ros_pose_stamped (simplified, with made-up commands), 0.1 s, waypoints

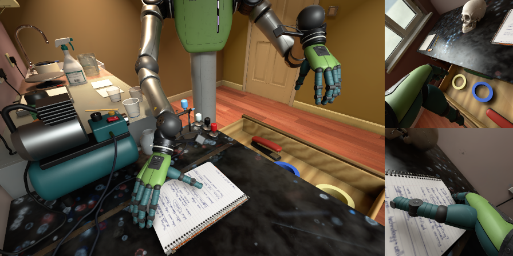R 764 -193 755, 22 -6 -97, 91 -34 23, 96, tips 115 6 68, 23 121 117, 4 124 122, -14 121 116, -32 112 97. L 562 276 964, 0 0 -100, -100 -2 0, 96, tips 15 12 123, 21 -106 124, 4 -106 125, -13 -107 122, -28 -104 102. Camera 1075 -91 1189, -85 0 -53, 4 100 -6
right_pose: {position: {x: 0.7640, y: -0.1929, z: 0.7554}, orientation: {x: 0.814, y: 0.569, z: 0.073, w: 0.089}}
right_gripper: {position: 0.0960}
right_thumb: {thumb_x: 0.1145, thumb_y: 0.0064, thumb_z: 0.0678}
right_index: {index_x: 0.0230, index_y: 0.1212, index_z: 0.1168}
right_middle: {middle_x: 0.0039, middle_y: 0.1236, middle_z: 0.1216}
right_ring: {ring_x: -0.0142, ring_y: 0.1209, ring_z: 0.1163}
right_little: {little_x: -0.0316, little_y: 0.1115, little_z: 0.0971}
left_pose: {position: {x: 0.5623, y: 0.2762, z: 0.9644}, orientation: {x: 0.715, y: -0.699, z: 0.000, w: 0.000}}
left_gripper: {position: 0.0960}
left_thumb: {thumb_x: 0.0150, thumb_y: 0.0120, thumb_z: 0.1231}
left_index: {index_x: 0.0211, index_y: -0.1056, index_z: 0.1242}
left_middle: {middle_x: 0.0040, middle_y: -0.1062, middle_z: 0.1253}
left_ring: {ring_x: -0.0126, ring_y: -0.1069, ring_z: 0.1215}
left_little: {little_x: -0.0282, little_y: -0.1043, little_z: 0.1022}

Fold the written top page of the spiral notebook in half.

right_pose: {position: {x: 0.7591, y: -0.1863, z: 0.7544}, orientation: {x: 0.814, y: 0.570, z: 0.073, w: 0.089}}
right_index: {index_x: 0.0252, index_y: 0.1253, index_z: 0.1144}
right_middle: {middle_x: 0.0039, middle_y: 0.1231, middle_z: 0.1223}
right_ring: {ring_x: -0.0144, ring_y: 0.1202, ring_z: 0.1159}
right_little: {little_x: -0.0316, little_y: 0.1117, little_z: 0.0971}
left_pose: {position: {x: 0.5622, y: 0.2764, z: 0.9643}, orientation: {x: 0.715, y: -0.699, z: 0.000, w: 0.000}}
